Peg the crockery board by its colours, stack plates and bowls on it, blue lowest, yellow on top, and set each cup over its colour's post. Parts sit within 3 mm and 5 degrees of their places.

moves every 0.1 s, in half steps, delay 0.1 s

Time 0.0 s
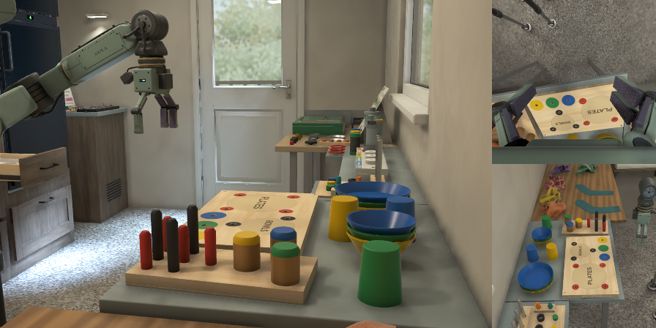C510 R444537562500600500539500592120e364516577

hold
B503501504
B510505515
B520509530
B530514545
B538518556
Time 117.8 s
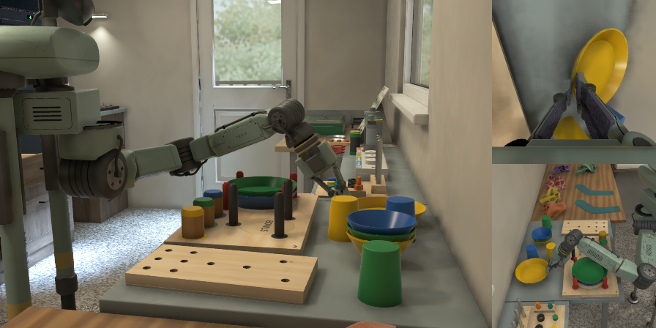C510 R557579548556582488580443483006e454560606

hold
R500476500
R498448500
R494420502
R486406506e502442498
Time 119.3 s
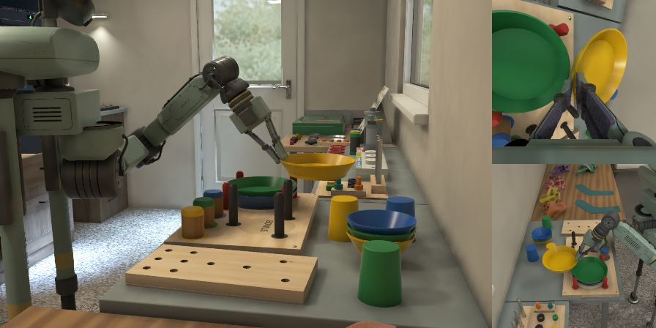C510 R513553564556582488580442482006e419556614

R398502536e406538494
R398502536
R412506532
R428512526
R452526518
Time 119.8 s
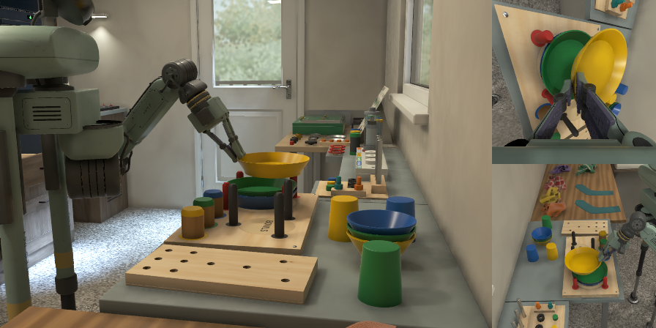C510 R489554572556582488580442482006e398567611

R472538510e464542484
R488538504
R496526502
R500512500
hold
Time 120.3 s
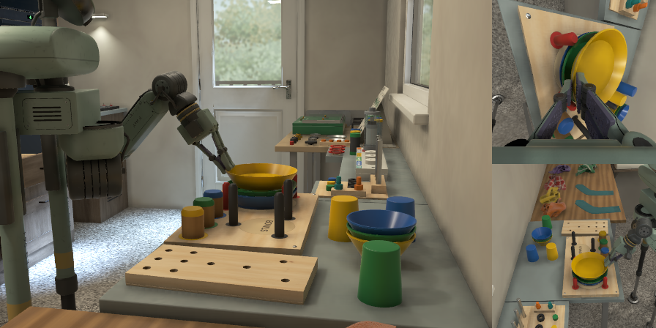C510 R485562574556582488580443482006e393575608

hold
R500500500
R500502500500500498500
R500514500500500496500
R498526500498500494500
R498526500
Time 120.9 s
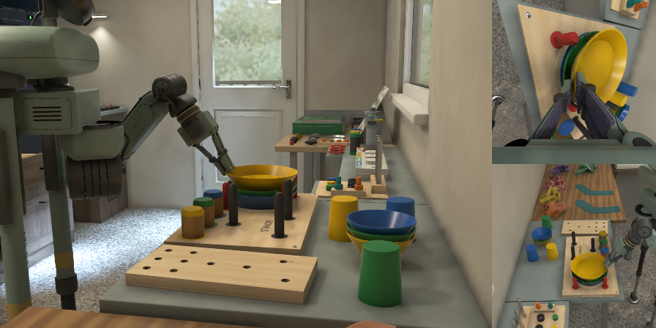C510 R486564573557581488579442482006e392580607

R498518500
R500510500
hold
hold
R500500500
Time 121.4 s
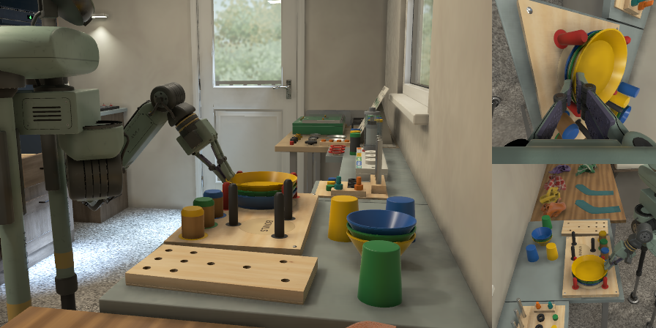C510 R485567574558580487579441483006e391583605

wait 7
R500500500500500500514
hold
hold
hold
hold
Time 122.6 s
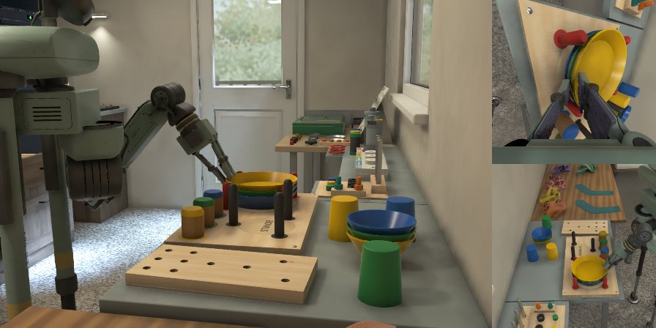C510 R485567574558581487579441483020e391583605

hold
R498496500
R488482502
R482470502e474458502
R492462494e474438508
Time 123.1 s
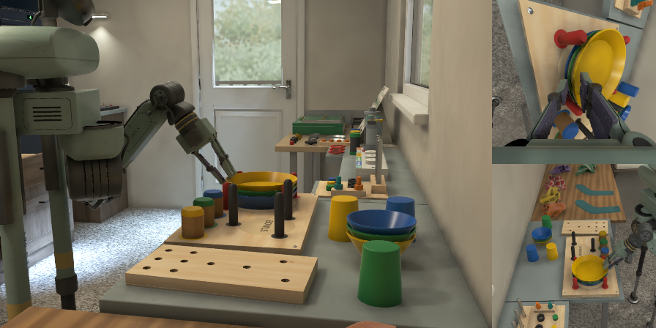C510 R484565574558581487579441483020e389579606

R510464478502502500500e500438516
R532472450500506500500e538440522
R550480426500506500500e562434526
R558490412500504500500
R560498408500504500500
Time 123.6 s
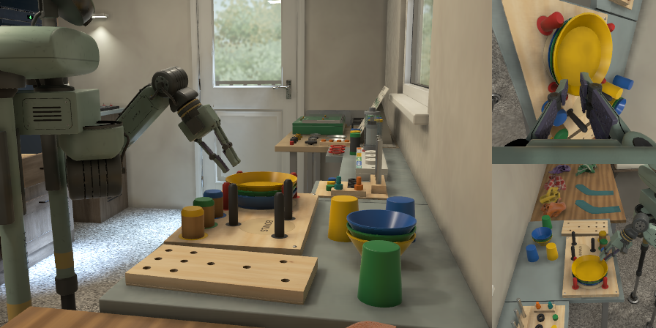C510 R491557562557581486579441480020e399561612

R562498404500506500500e600434514
R564498402500506500500e606428506
R564498402498506500500e616440496
R564498404498506500500e626454486
R564498404500506500500e626452476
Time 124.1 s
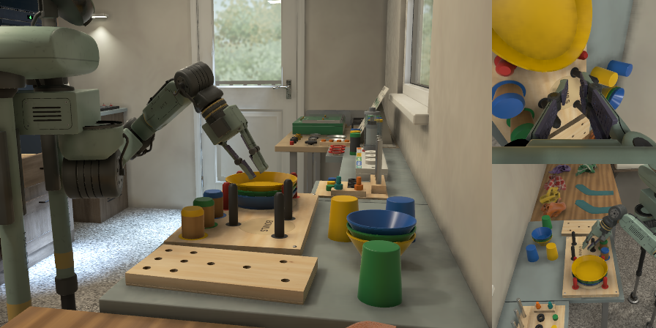C510 R507557536555582484578442476020e429545612

R564498404500506498500e614450468
R562500406500506498500e606450458
R564500404e606454450
R562498406498504500500e598458442
R564498404498506500500e594464436
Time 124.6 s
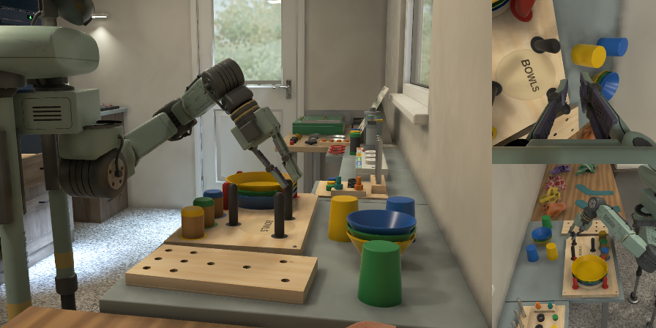C510 R524557511554582482577443472020e458531600

R564498406500506500500e590470432
R558500414500506500500e578478434
R546504436e556488450
R532510460e534498470
R522514480
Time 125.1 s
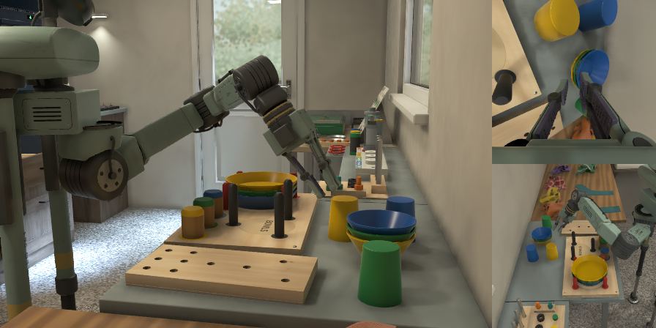C510 R538557490552583479577444469020e476526585

R514516492
R508510500
R502504500
hold
hold
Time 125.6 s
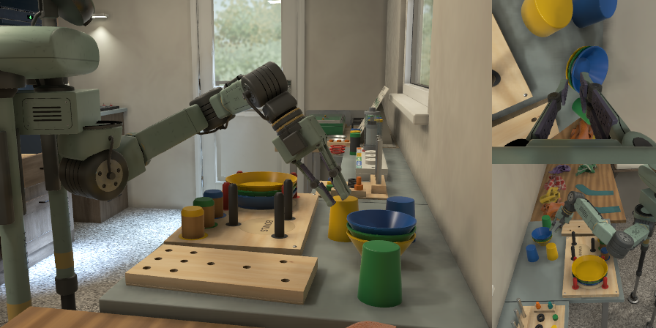C510 R540560488553582479576443469020e477527584

R510516498
R518530496500502500500
R522534492
R518528492
R514522494
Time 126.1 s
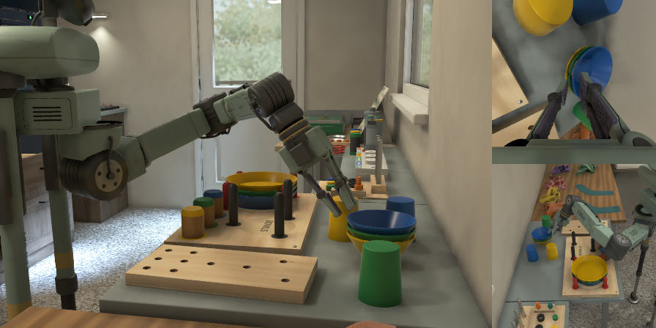C510 R545567487552582479576443468020e480530583

R510514498
R504506498
hold
R500500500
R500500500500500500479
hold
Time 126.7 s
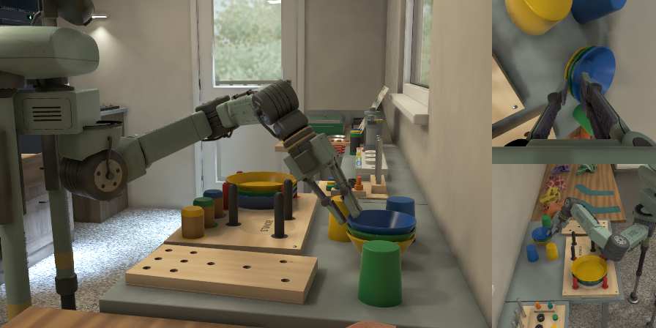C510 R546568486553582479576443469020e481531583

R500500500
hold
hold
hold
hold
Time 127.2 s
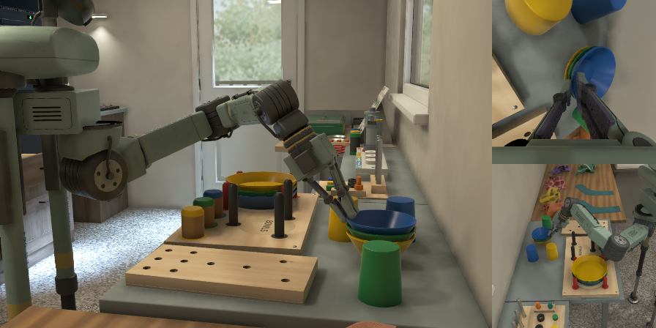C510 R546568486552582479576443469007e481531583

hold
R500478500e496484498
R498452500e492472498
R492424506e488466498
R486412516e480464504
